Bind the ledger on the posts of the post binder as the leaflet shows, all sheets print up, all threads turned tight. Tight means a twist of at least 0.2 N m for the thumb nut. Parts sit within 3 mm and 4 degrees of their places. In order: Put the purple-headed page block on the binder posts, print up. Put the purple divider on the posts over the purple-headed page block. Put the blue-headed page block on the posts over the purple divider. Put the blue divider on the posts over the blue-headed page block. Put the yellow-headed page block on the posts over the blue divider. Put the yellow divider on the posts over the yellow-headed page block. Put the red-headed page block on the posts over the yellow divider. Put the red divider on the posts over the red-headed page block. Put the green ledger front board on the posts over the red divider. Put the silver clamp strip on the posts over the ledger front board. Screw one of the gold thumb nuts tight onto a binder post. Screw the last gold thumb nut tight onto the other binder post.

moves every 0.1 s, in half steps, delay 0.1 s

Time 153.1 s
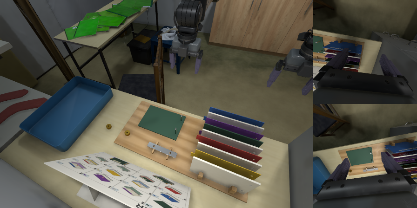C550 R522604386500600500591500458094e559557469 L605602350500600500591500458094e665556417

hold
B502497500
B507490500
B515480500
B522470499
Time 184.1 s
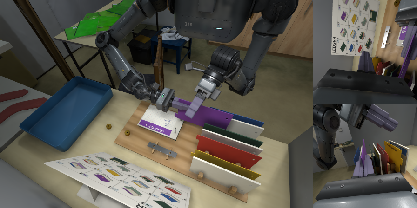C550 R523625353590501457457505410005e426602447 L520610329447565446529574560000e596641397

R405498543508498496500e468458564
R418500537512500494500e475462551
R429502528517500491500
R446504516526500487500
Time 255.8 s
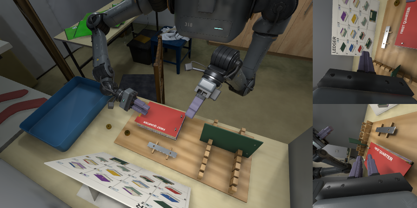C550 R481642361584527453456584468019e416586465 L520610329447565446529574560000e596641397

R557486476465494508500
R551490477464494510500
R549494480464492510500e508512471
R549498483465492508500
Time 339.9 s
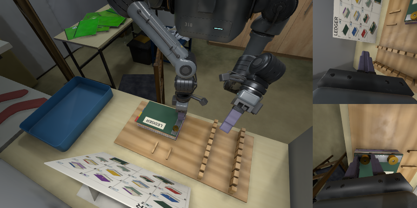C550 R519658365500600500487500401035e474535390 L545609314447565445529574561000e589641399

R500500500500398500500e497502500
R500500500500398500500
R500500500500398500500
R500500500500406500465
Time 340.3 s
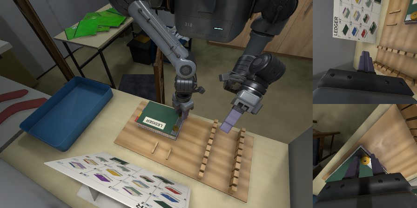C550 R519658365500600500561500421035e475534390 L545609314447565446529574561000e589641399

R500500500500442500500
R500500500500478500500
R500500500500494500500
R500500500501506498500
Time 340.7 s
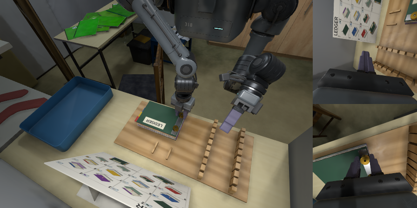C550 R519658365500600500585500448026e479531390 L545609314447565446529574561000e589641399

R500500500500542500500
R500500500500582500500
R500500500500600500500
R500500500500602500500
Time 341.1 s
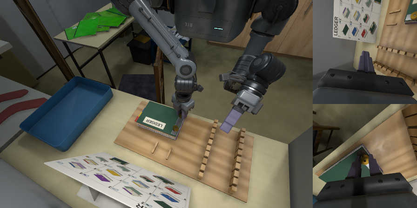C550 R519658365500600500557500418025e475533390 L545609314447565446529574561000e589641399

R500500500500600500500
R500500500500602500500
R500500500500602500500
R500500500500602500500
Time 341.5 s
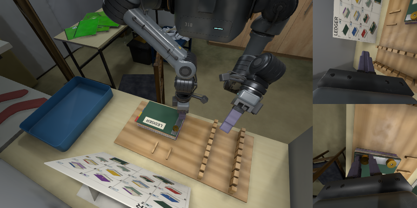C550 R519658365500600500482500402025e469540390 L545609314447565446529574561000e589641399

R500500500500602500500e480524502
R500500500500602500500
R500498500500602500500
R500498500500602500500
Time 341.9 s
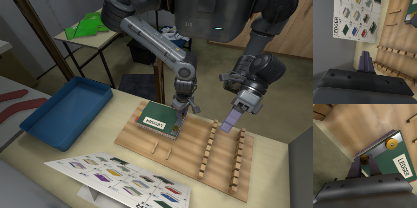C550 R519658365500600500418500443025e465547391 L545609314447565446529574561000e589640399

R500498500500602500500
R500498500500602500500e483524505
R500498500500602500500
R500498500500600500500
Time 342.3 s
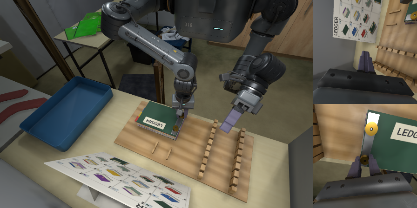C550 R519658365500600500402500517025e461553391 L545609314447565446529574561000e589641399

R500498500500600500500
R500498500500602500500e492520504
R500498500500602500500
R500498500500602500500e498498499
